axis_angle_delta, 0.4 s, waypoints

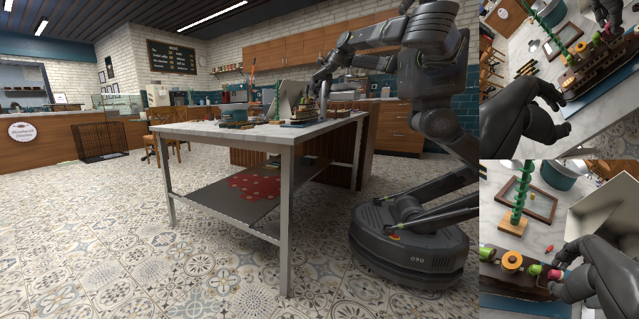R 520 20 937, 2 12 -99, 88 -48 -4, 23, tips 15 28 125, 24 66 125, 6 66 125, -10 43 57, -22 42 51. L 461 230 950, 0 -1 -100, -94 34 -1, 25, tips 15 -27 125, 24 -67 125, 6 -67 125, -10 -41 66, -22 -39 59. Base. Camera 404 1300 934, 40 -88 -27, -91 -40 -4

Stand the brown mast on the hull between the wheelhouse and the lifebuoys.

right position: -2.9 0.1 5.0; rotation: -0.22 0.07 -0.97 2.1; gripper: 4.4; thumb: 0.0 -1.0 0.0; index: 0.0 1.0 0.0; middle: 0.0 1.0 0.0; ring: 0.0 0.0 0.7; little: 0.1 -0.2 0.8
left position: 0.0 0.0 0.0; rotation: -0.15 -0.99 -0.06 0.1; thumb: 0.0 0.0 0.0; index: 0.0 0.0 0.0; middle: 0.0 0.1 0.0; ring: 0.0 0.0 0.0; little: 0.0 0.0 0.0
base: 0.0 0.0 0.0
